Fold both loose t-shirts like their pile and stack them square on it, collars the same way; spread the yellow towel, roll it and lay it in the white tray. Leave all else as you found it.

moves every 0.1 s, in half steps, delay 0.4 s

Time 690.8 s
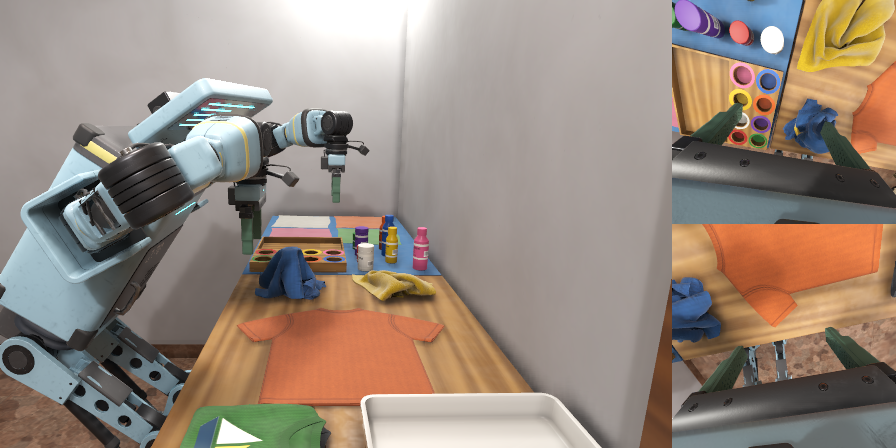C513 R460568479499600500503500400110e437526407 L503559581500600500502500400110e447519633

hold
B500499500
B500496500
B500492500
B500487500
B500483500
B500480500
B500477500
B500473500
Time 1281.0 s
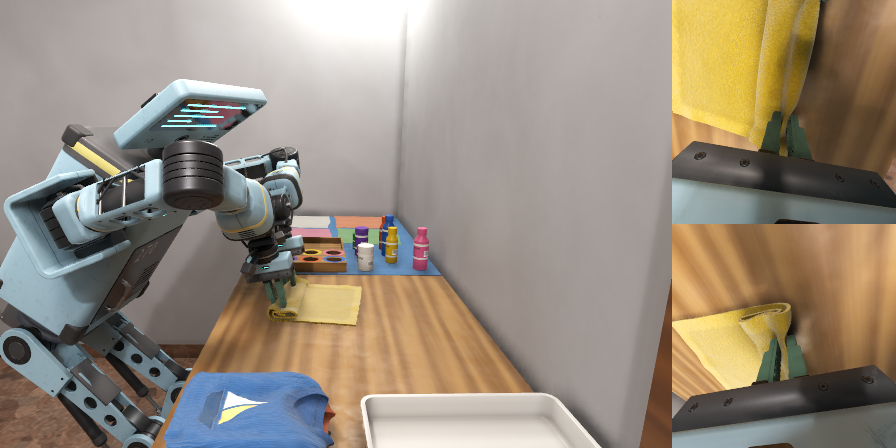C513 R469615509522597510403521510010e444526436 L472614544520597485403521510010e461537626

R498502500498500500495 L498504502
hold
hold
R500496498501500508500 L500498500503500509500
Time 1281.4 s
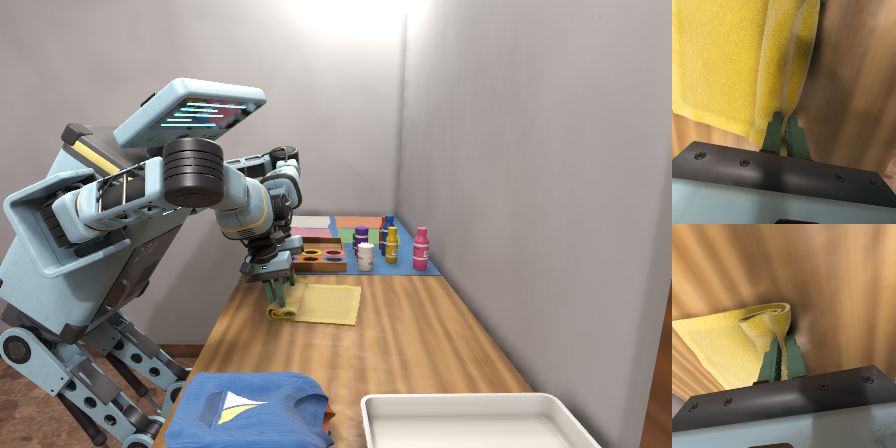C513 R469615509522597510403521510009e444525436 L472614544520597486403521510009e461537626

R502488498502500514500 L502490500502500514500
R504484499502500516500 L506484501502500516500
R506482501502500516500 L508482501502500516500
R508480499503500519500 L510480500503500521500
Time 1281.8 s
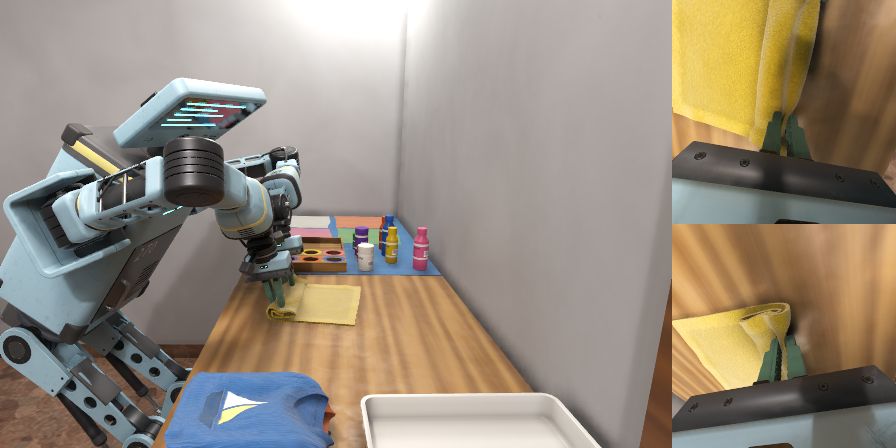C513 R469615509522597510403521510009e444525437 L471614544520597485403522510009e461537626

R512478498503500523500 L514480498503500523500
R519480497502500525500 L518480499503500523500
R523482497502500525500 L522482499503500523500
R527484498502500525500 L527486498502500525500
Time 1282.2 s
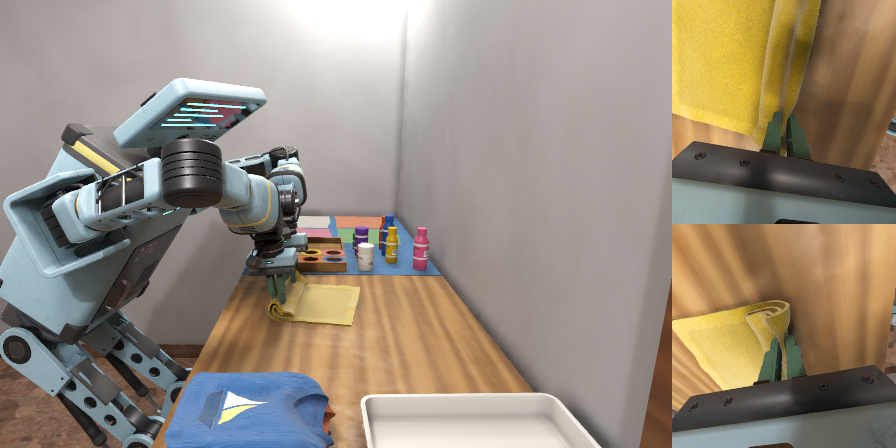C513 R470612509511599511401510510008e444526435 L472611544509599487401510510009e461537626

R529486496504500527500 L531488497504500527500
R533490497504500527500 L533492497504500529500e515514466
R535494497504500527500 L535496497504500529500e512514463
R535500497502500529500 L537500498504500527500
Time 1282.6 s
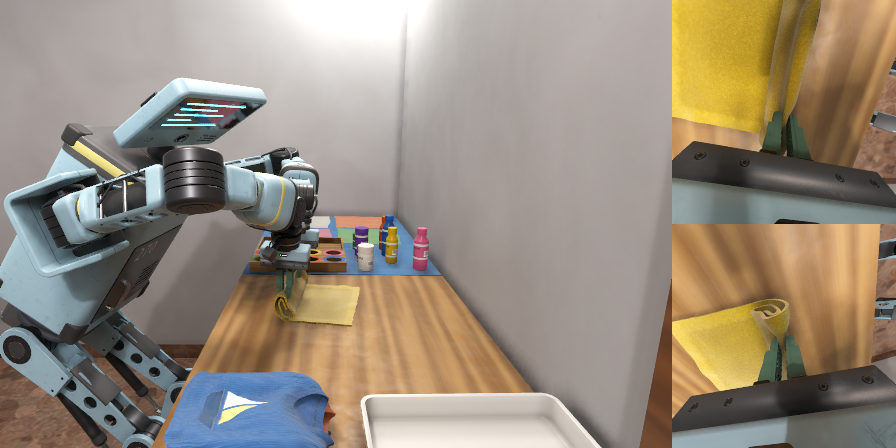C513 R473608509494599513401493510008e445529435 L476607543492599488401493510009e462538624

R535506495502500529500 L535506497504500527500
R535510495504500529500 L535512497502500529500
R533514497504500527500 L533516499502500527500
R527516498503500521500 L527516498503500521500
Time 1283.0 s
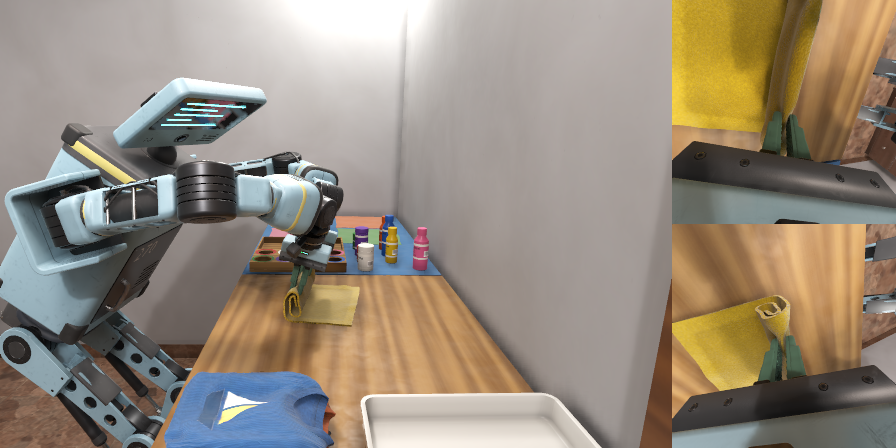C513 R481605508474595515404473510008e449535440 L483605542471595491404472510009e465541617

R523518497502500516500 L522518499504500517500
R519520497500500514500 L518520499502500514500
R517522496500500512500 L514522498502500512500
R510514498501500508500 L508514499
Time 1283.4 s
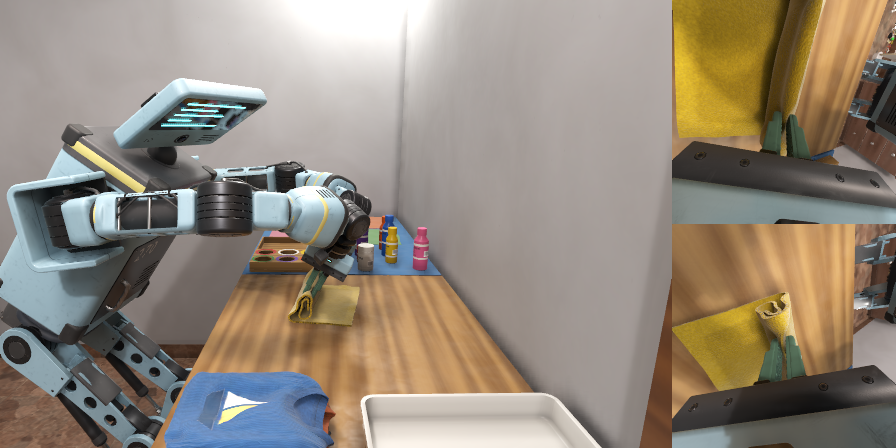C513 R488607507455588517412453509007e454544450 L491607542452588492412453509009e468548605

hold
R498500500 L500500502
hold
hold
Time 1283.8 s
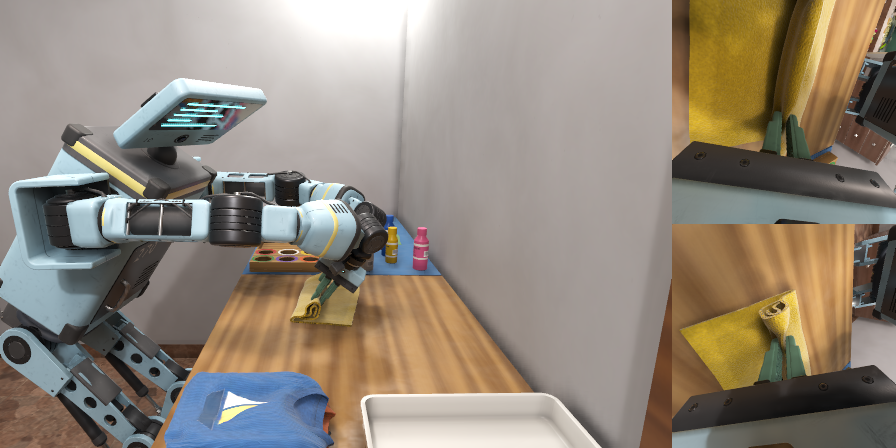C513 R492612507446582518418444508007e456551460 L495611541443582493418443509009e468554595

hold
R492488501499500492500 L492488501499500492500
R482476501496500483500e489452452 L484476502498500484500
R473470502497500479500e482444443 L477472505497500479500
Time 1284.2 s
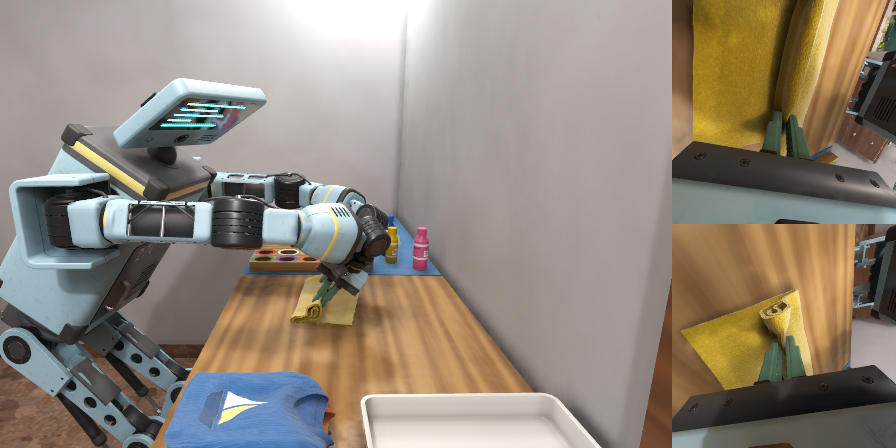C513 R492612507445581518418443508007e456552461 L495611541442582494418443509009e468555594

R469476503497500479500e482452447 L471476504497500479500
R463482502498500475500e476454444 L463480502498500475500e489456561
R455484503496500471500e470448443 L457482504496500471500e482452564
R457484504497500467500 L457484506497500467500
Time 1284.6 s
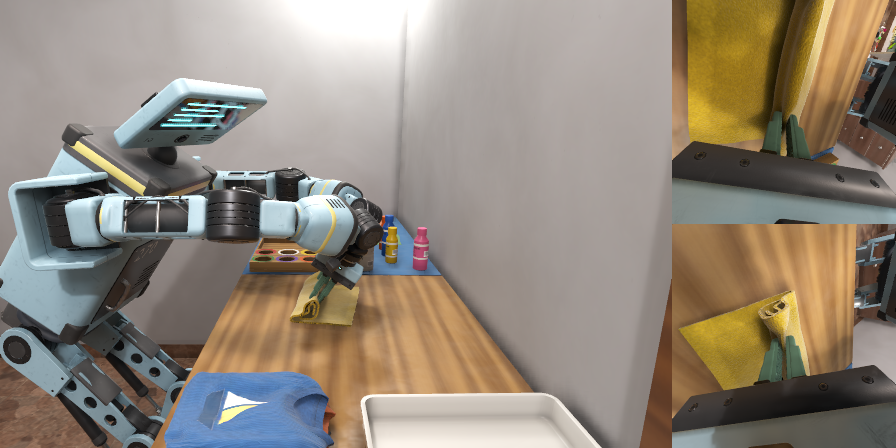C513 R490609507452586517414450509007e455547456 L493608541449586493414450509009e468552600

R463492504497500469500 L463490504497500469500
R480500501499500480500 L480500501497500481500
R494510499 L494510501
R502516500 L502516500
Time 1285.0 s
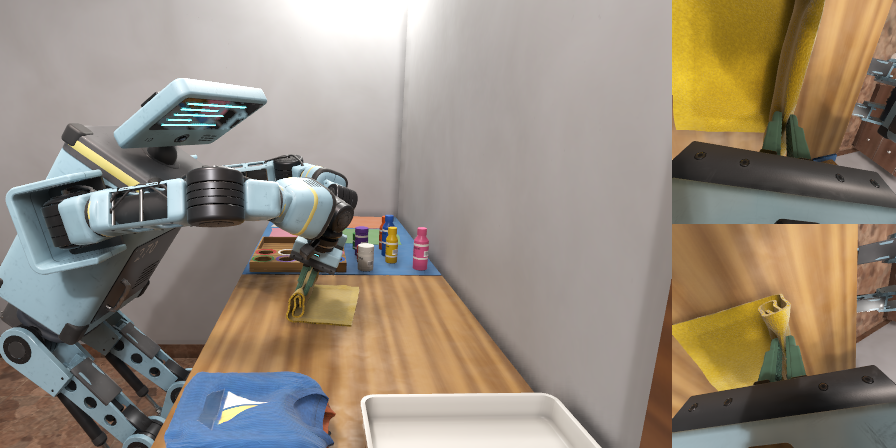C513 R481605508469594515406468510007e450536444 L485604542467594491406468510009e466542613

R504516501500500502500 L504516501502500502500
R510510500500500512500 L508512499502500512500
R519506497501500522500 L518508499503500523500
R529508496502500529500 L531508499504500529500
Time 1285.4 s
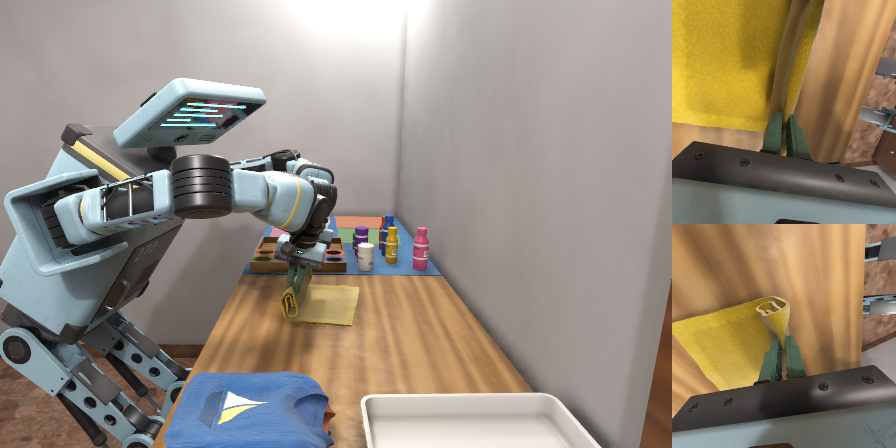C513 R478606508480597515403479510007e447531438 L481605543478597489403479510009e464539620

R535508497504500529500 L535508497503500531500
R533508497504500529500 L531508497504500529500
R527510496504500527500 L527512498504500525500
R525516498502500527500 L525518498502500525500
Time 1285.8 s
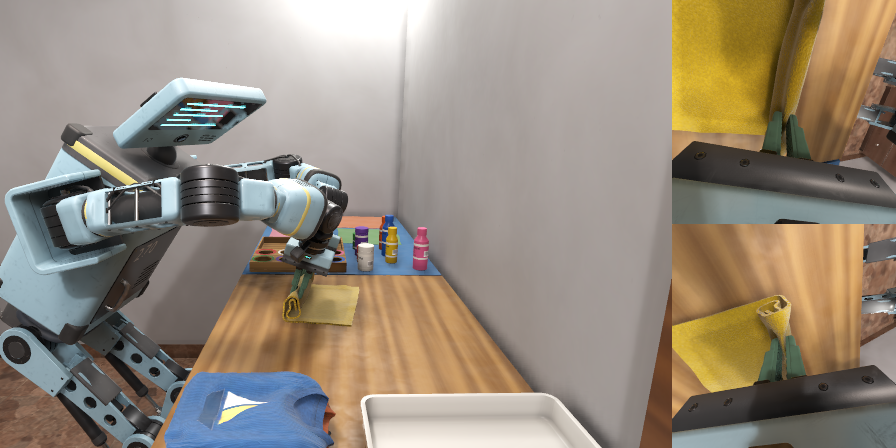C513 R481608508469594515406468510007e449535441 L484607543467594491406468510009e465543616

R523518497502500525500 L522520499502500525500
R512512498502500514500 L514512500502500514500
R504504499
hold
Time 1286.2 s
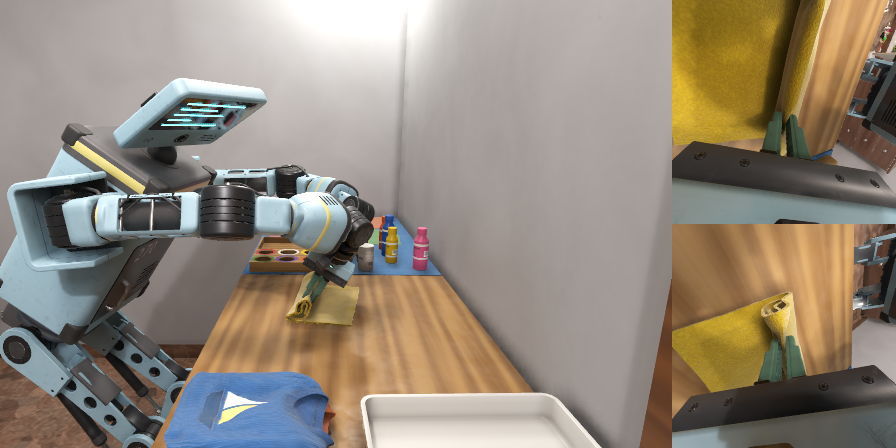C513 R487610507451585518415449509007e454545451 L490609542448585493415449509009e468550605

hold
hold
hold
R509502497 L508504499
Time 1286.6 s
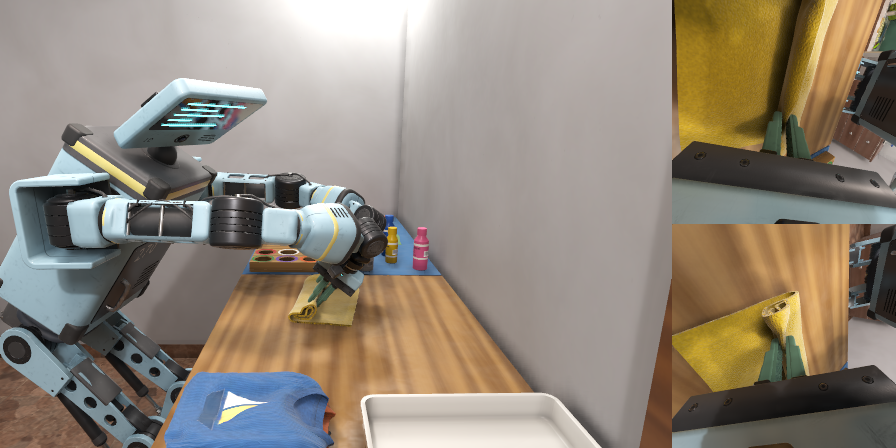C513 R490612507443580518419441508007e456551459 L493611541441580494420441508009e468555596

R514506498500500500510 L516506498500500500510
R512506500
L502502500500500500507
R496498499500500502497 L498498502
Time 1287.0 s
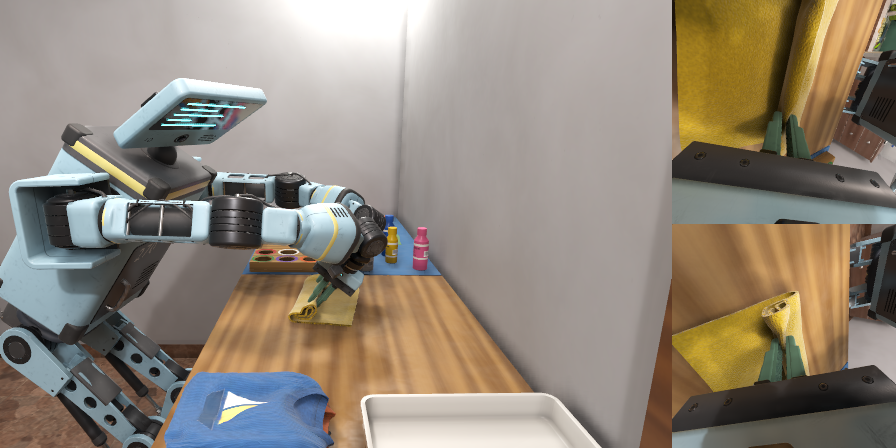C513 R490612507444581518419442508007e456551459 L493611542441580494419441508009e468555596

R494496499500500502504 L496496501500500500507e502490502
R494496499500500500500 L494496499
R496496501500500500508 L494496501500500500511
R496496501 L494496501
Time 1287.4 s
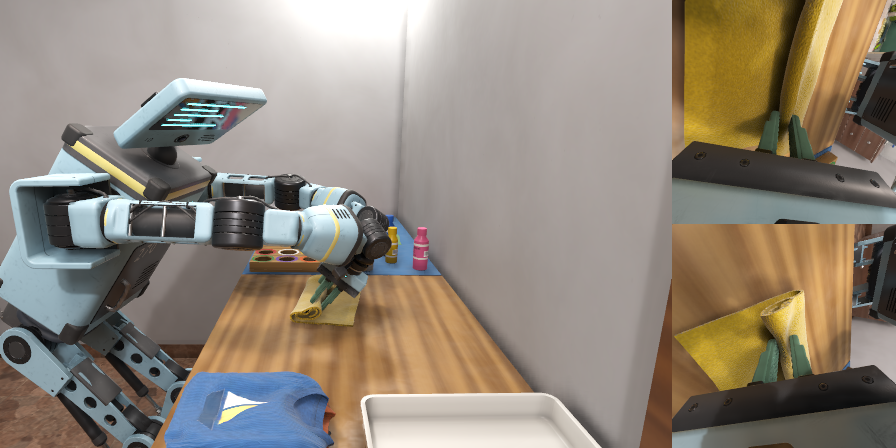C513 R492613507443580518419441508017e456552461 L495612541441580493419441508016e468556594

R496494501500500498503 L498494500500500500503
R502488500499500492500 L504490499499500492500
R512482498498500486500 L512482498498500486503
R516478498499500482500 L516478498499500482500
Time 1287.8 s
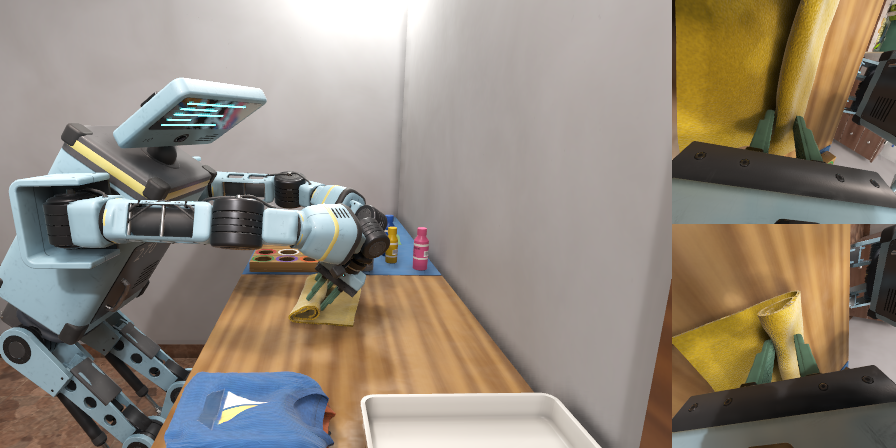C513 R491612507443580518420441509028e456552460 L494611542441580493419441508028e468554595

R514480500499500480507 L516478498499500480504
R506480499496500473500e489450468 L504480499498500473500
R494478499495500467504e481440453 L494478501497500467504e491452559
R486476500495500465500 L488476502495500465500
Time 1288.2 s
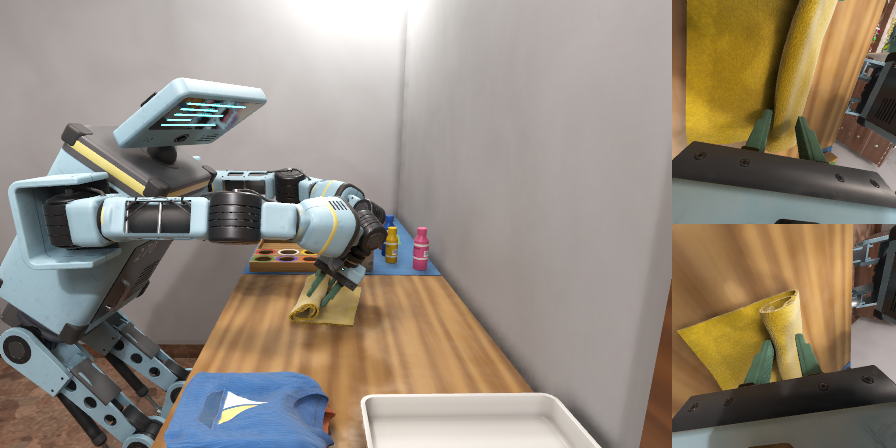C513 R492609507449584517416447509031e456549458 L495608541447584493415447509034e468552597

R486478502496500463500 L488476502496500463503
R484490502496500463500 L484488502496500463500
R478498501496500463505 L478498501496500463500
R475502502498500463500 L475502502498500463500
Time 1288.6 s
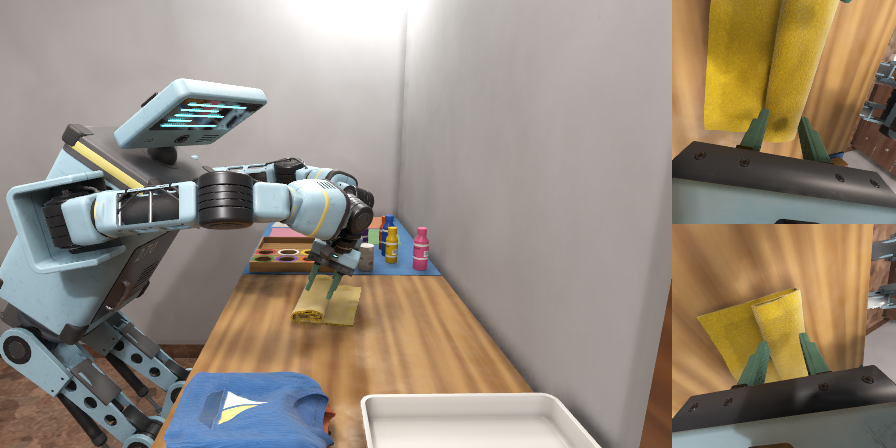C513 R493605507468594515406466510042e453539451 L496604541466594491406467509042e467544605

R475504502498500463503 L475502502498500463505e483468534
R475504502496500463500 L475502502495500465500e484470526
R477504503495500467500 L476502500495502467500e484472524
R486502502497500479500e491486495 L484502500497502479500
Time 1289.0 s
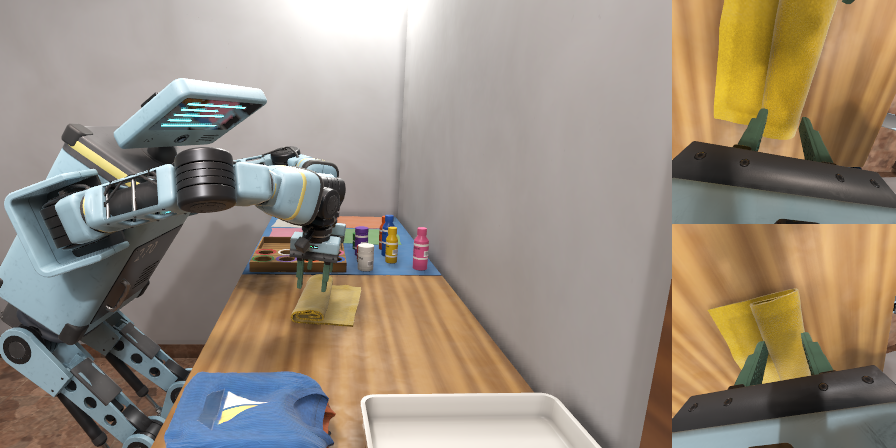C513 R489603507496599512401494510047e447529441 L492602542493599488401494510045e464536617

hold
hold
hold
hold
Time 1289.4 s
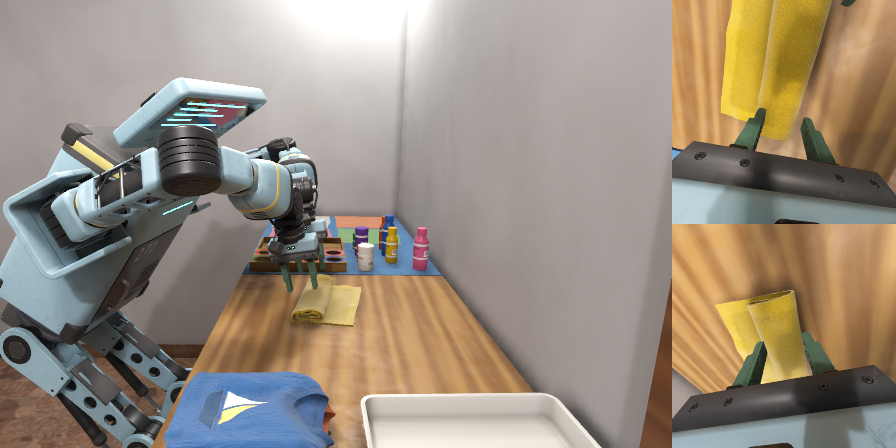C513 R483603508521597510402520510050e442520437 L486602542518597486403520510050e460530623

R496500501 L496500501 B502500500
R490500500 L490500500 B504500500
R486500502 L486500502 B507500500
R480500501 L482500501 B510500500
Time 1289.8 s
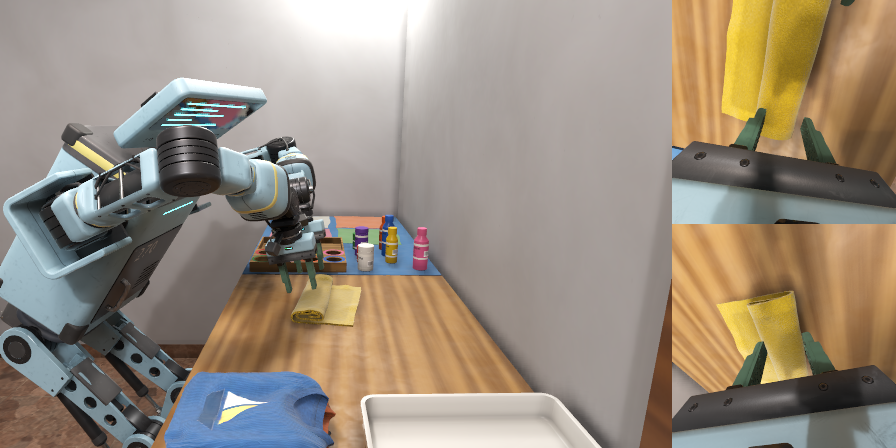C513 R483603508522597510403521510050e442521437 L486602542519597486403521510050e460529624

R476500500 L478500501 B513500501
R473502502 L474502500 B514500501
R473502502 L471500502 B514500501
R473500502 L471500504 B514500500
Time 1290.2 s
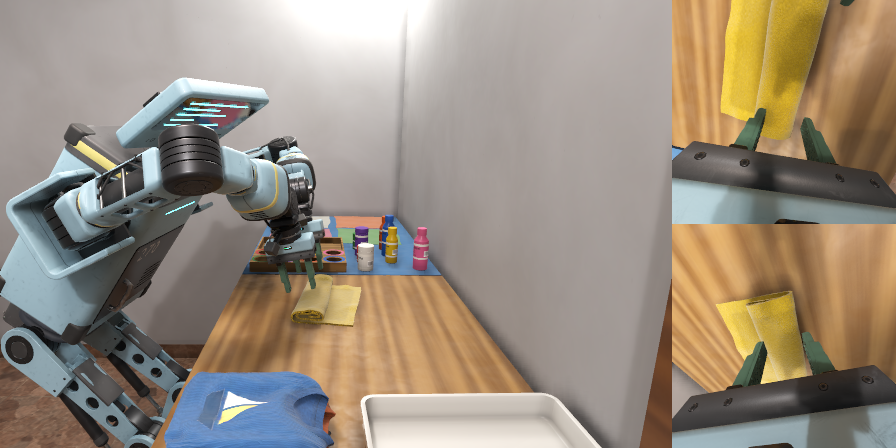C513 R483603508522597510403521510050e443520436 L486602542519597486403521510050e461529624

R473498502 L473500502 B513500500
R475500502 L478500501 B512500500
R480500501 L482500501 B510500501
R486500502 L484500502 B508500501
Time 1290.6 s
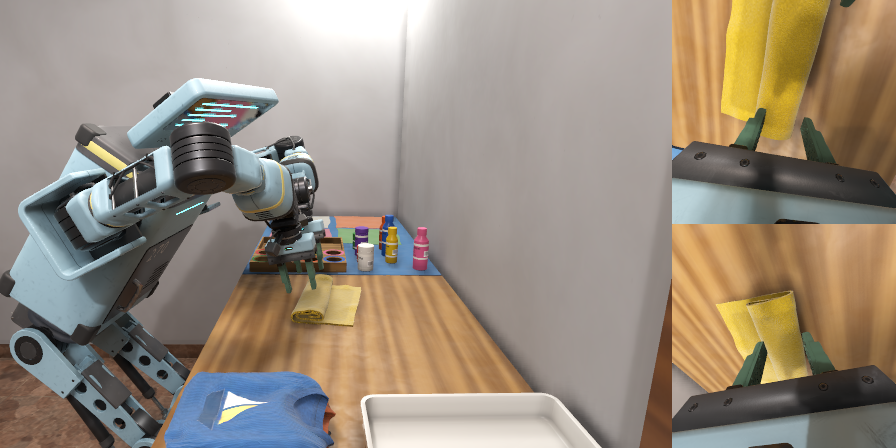C513 R483603508522597510403521510050e448519435 L486602542519597486403521510050e466529625

R492500501 L490500500 B504501500
hold
hold
hold
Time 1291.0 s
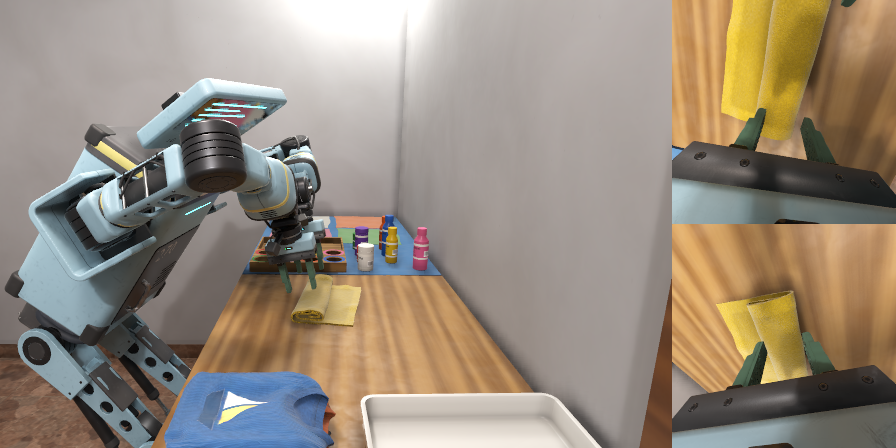C513 R483603508522597510403521509050e453518434 L486602542519597486403521510050e471528625

hold
hold
hold
R500510500 L500512500
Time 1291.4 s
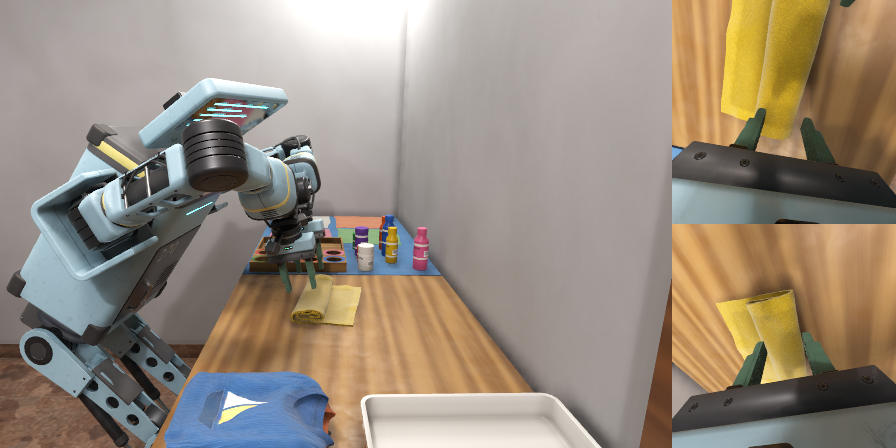C513 R483603508522597510403521510050e454518434 L486602543519597486403521510050e472528625

R502522500e511524496 L502522500
R502528500e513534494 L502528498
R502528498e511532494 L502528498
R502526498 L502526500
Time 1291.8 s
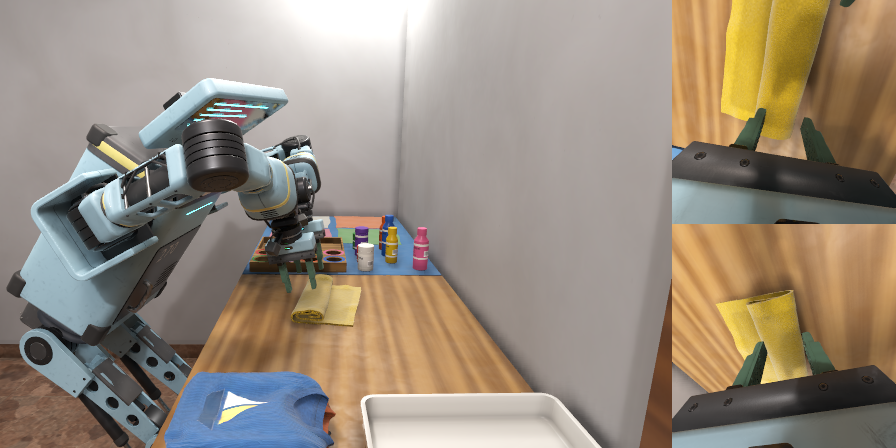C513 R483603508522597510403521510050e454518434 L486602542519597486403521510050e472528625

R502526500 L502524500
R502528500 L502528500
R502526498500502500492 L502526498500500500493
R500514500 L500516498
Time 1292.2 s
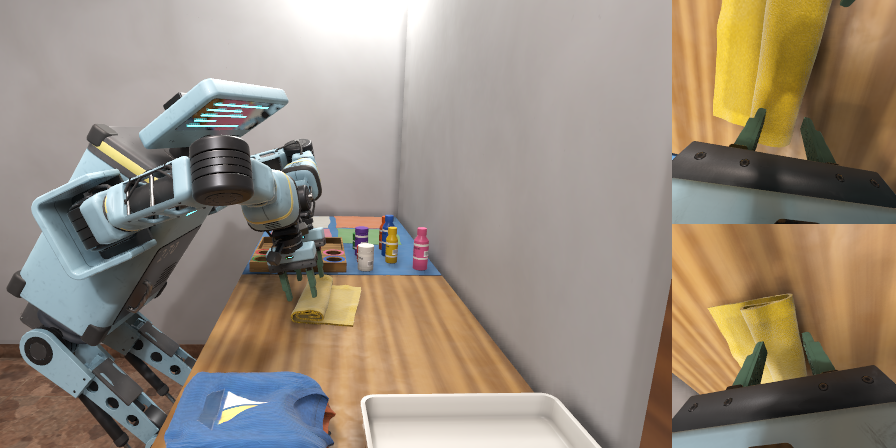C513 R483609508521597510403520509050e456524433 L487608542519597486403521510050e473531624

R496504501500500500486 L498504500500500500493
L496500501
R496500499500500500490 L496500501500500500490
R496500499500500500490 L496500501500500500490
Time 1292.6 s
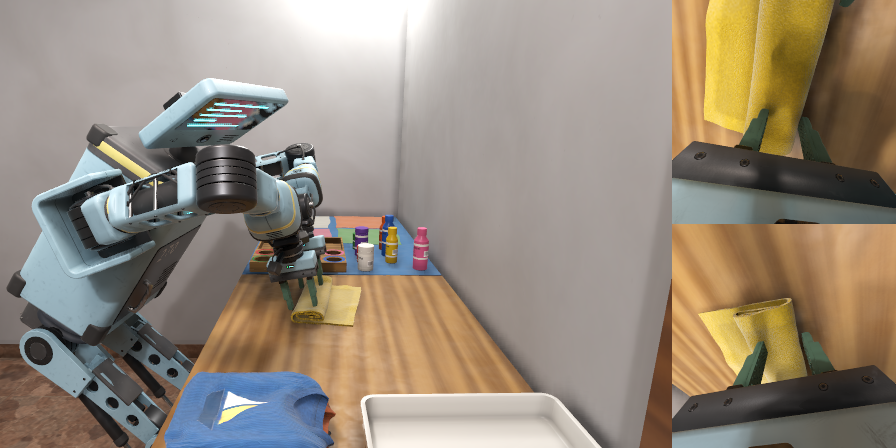C513 R484615508521597510403520510043e458527434 L487614542519597486403520510043e475534623

R496500499500500500495 L496500499500500500494
R496502499 L496502499
R496502499500500500491 L498502502500500500492
R496502501 L496502501
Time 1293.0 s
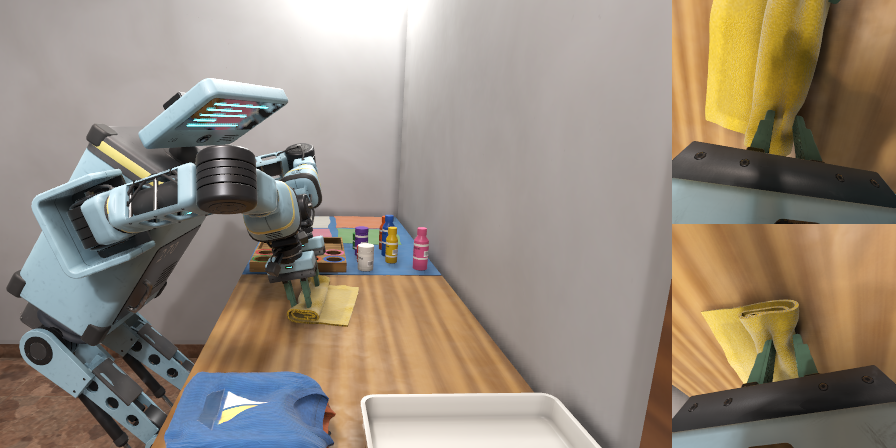C513 R483615508522597510403521510026e458528434 L486614542519597486403521510026e475535623

R496500501500500500494 L496502501500500500493
hold
R498502500500500500494 L498504502502500500495
R496502499500500500494 L496504501502500500495
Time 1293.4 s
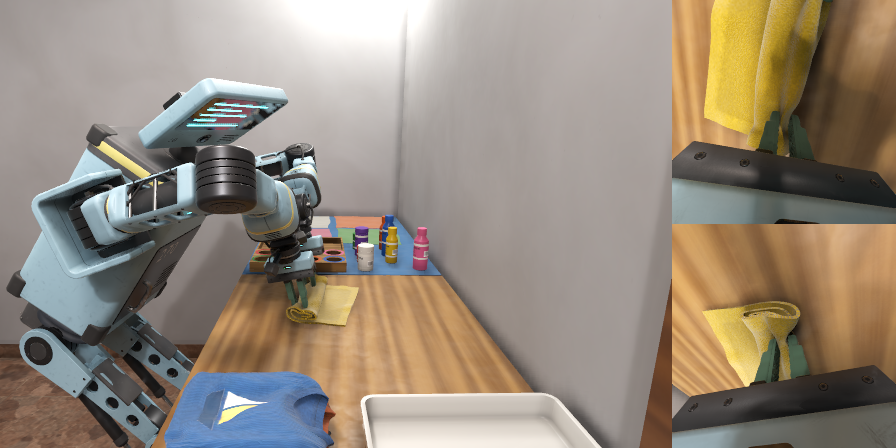C513 R482615508522597510403521510014e458528434 L485613542519597486403521510014e475534624

R496502499500500500495
R498500500500500502495
L498504502
R500502500500500500500
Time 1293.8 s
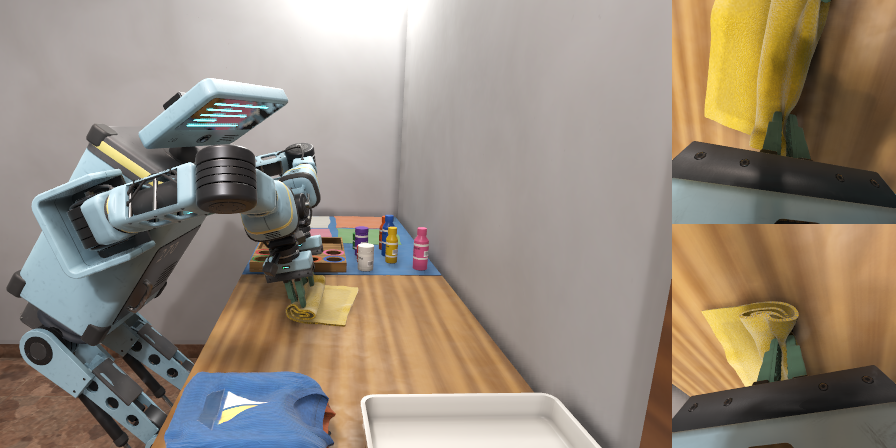C513 R482615508522597510403521510009e458527434 L485613542520597486403521510008e475534624

hold
hold
hold
hold
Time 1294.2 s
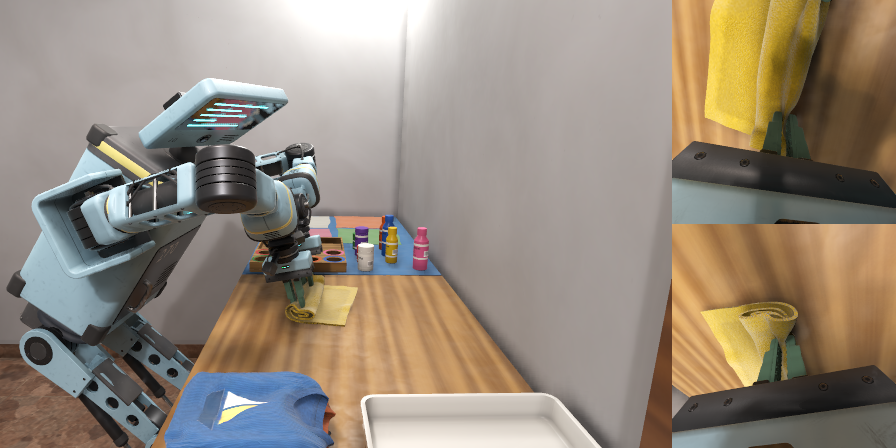C513 R481614508522597510403521510009e458527434 L485613542520597486403521510008e475534624

R500494498501500508500 L502498500501500508500
R500488498502500514500 L504490501502500514500
R504484499502500516500 L506486501502500516500e498494498
R504484499502500516500 L508484501502500516500e498492498
R506482501503500519500 L510484500501500518500
R512482500503500521500 L514484498503500521500
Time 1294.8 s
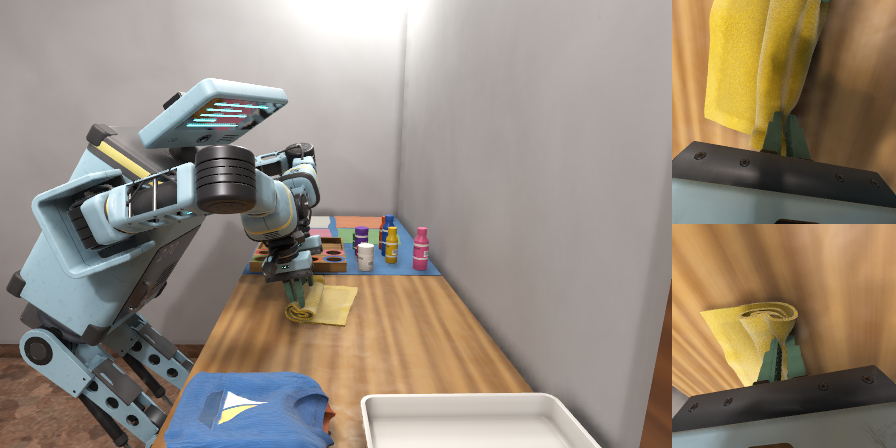C513 R481614508520597510402519510009e458527433 L485613542518597486402520510008e474534624

R516484498503500523500 L516486498503500523500
R519488497503500523500 L518488499503500523500
R523490497503500523500 L522490499503500523500
R525492498503500523500 L525492498502500525500
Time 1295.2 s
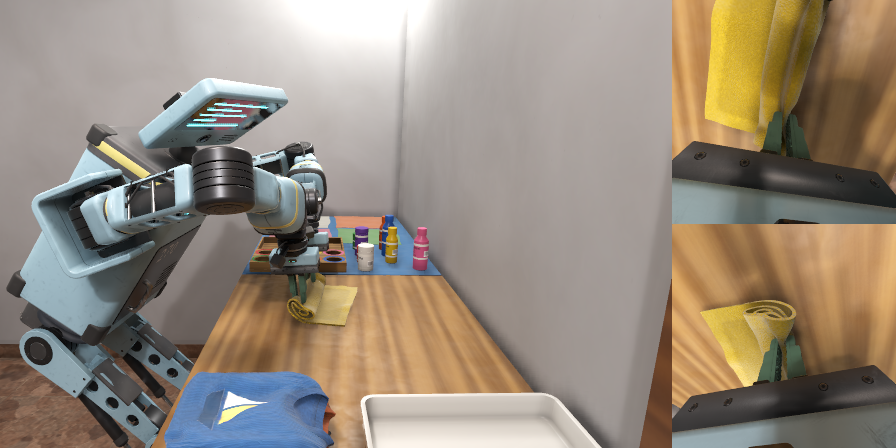C513 R482610508508599512401507510008e457528432 L486610542506599487401507510008e474533624

R527496498502500525500e517518523 L527496498504500527500
R529496496502500527500 L529498498504500527500
R533500495502500529500 L535502499504498527500
R537504496504500529500 L537504498504498529500
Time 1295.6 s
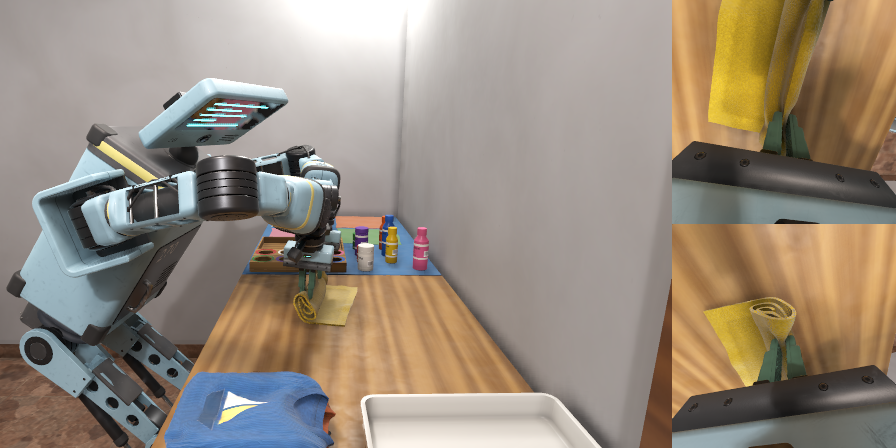C513 R486607507491599514401490510008e459531433 L490607542489599489401490510008e476536621

R537506496504498529500 L537506498504500529500
R535506497504498529500 L535508497504500529500
R531508497503500523500 L531510499503500523500
R527508496502500516500 L527510498502500516500
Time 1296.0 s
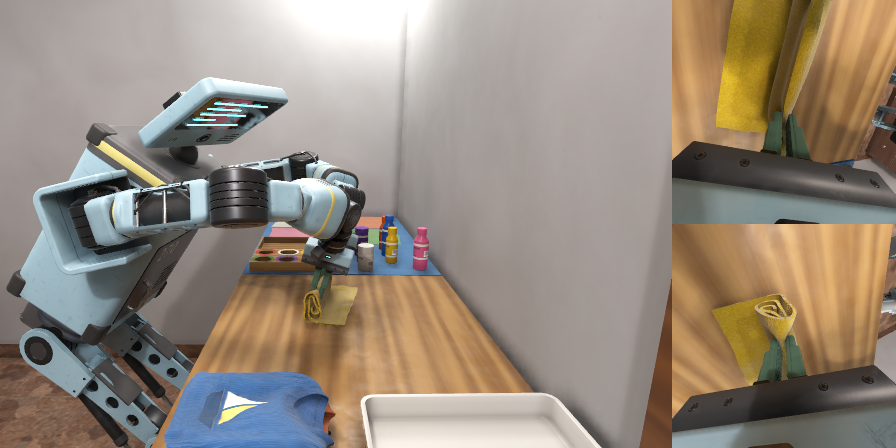C513 R493607507472595515405470510008e463537438 L497606541470595491405471510008e479541615

R523508497500500514500 L525510498502500514500
R523510497500500514500 L522510499504500515500
R521514497500500514500 L520512499504500515500
R514512498502500512500 L514512498502500512500
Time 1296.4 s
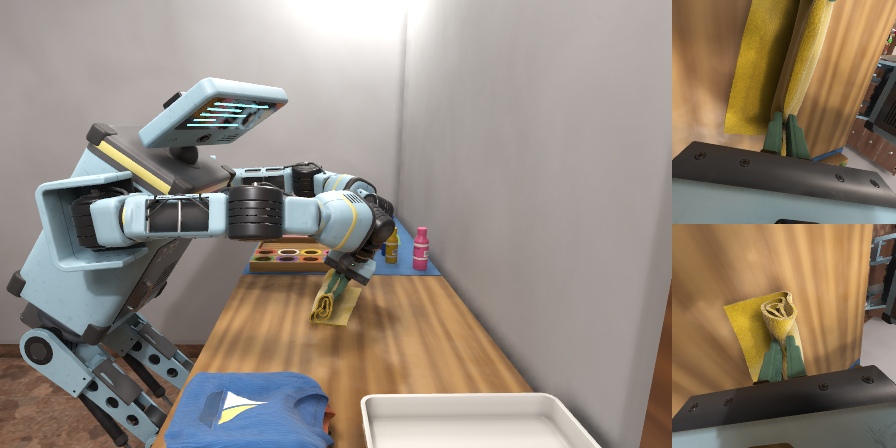C513 R500608506454587518413452508008e467545448 L504608540451587492413452509007e481548603

R506508499501500508500 L506508501
hold
hold
hold
